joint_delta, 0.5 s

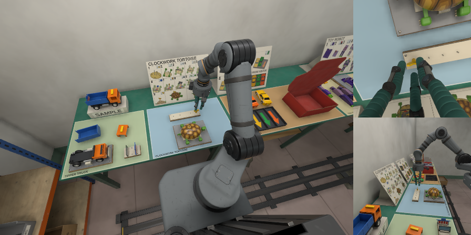R joints 51 -51 37 102 -12 49 -43, 537 -118 83, -1 0 -100, -50 86 1, 26. Torso joints 745. Base. Head -13 54. Camera 12 151 768, 56 -14 -81, -23 -97 0

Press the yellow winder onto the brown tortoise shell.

R497500511498499484526500 B500500500
